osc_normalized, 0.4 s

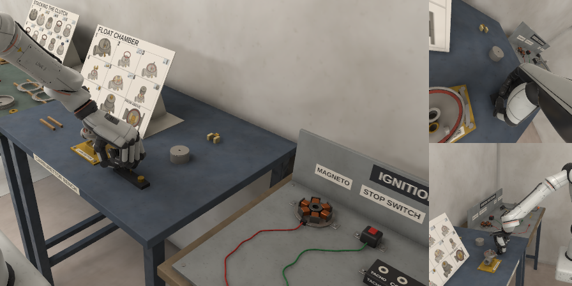R 529 129 10, -8 -6 -99, 66 -75 -1, 0, tips 24 51 154, 26 82 157, 9 62 105, -14 57 94, -30 56 84. Camera -61 -750 717, 64 57 -51, 68 -73 4

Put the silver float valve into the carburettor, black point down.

[0.001, 0.003, 0.023, 0.007, -0.009, 0.000, 1.00, 0.000, 0.014, 0.004, 0.001, -0.017, -0.002, 0.000, 0.000, 0.000, 0.000, 0.000, 0.000, 0.000, 0.000, 0.000]
